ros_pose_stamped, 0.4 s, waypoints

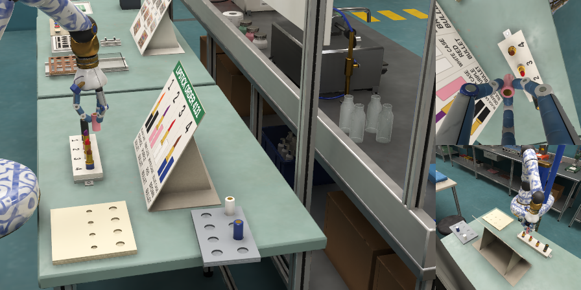R 391 264 164, 5 -1 -100, -53 85 -4, 17, tips 0 -18 146, 14 8 147, -14 8 146. Base. Camera 325 -1473 883, 21 88 -43, 97 -23 0
pose: {position: {x: 0.3912, y: 0.2645, z: 0.1637}, orientation: {x: -0.276, y: 0.961, z: -0.012, w: 0.024}}
gripper: {position: 0.0174}
thumb: {thumb_x: 0.0000, thumb_y: -0.0176, thumb_z: 0.1461}
index: {index_x: 0.0141, index_y: 0.0081, index_z: 0.1465}
middle: {middle_x: -0.0141, middle_y: 0.0080, middle_z: 0.1463}
base: {forward: 0.0000, left: 0.0000, turn_left: 0.000}

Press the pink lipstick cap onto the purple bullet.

pose: {position: {x: 0.3653, y: 0.3480, z: 0.1640}, orientation: {x: -0.282, y: 0.959, z: -0.008, w: 0.024}}
gripper: {position: 0.0028}
thumb: {thumb_x: 0.0000, thumb_y: -0.0009, thumb_z: 0.1377}
index: {index_x: -0.0080, index_y: -0.0052, index_z: 0.1323}
middle: {middle_x: 0.0084, middle_y: -0.0025, middle_z: 0.1324}
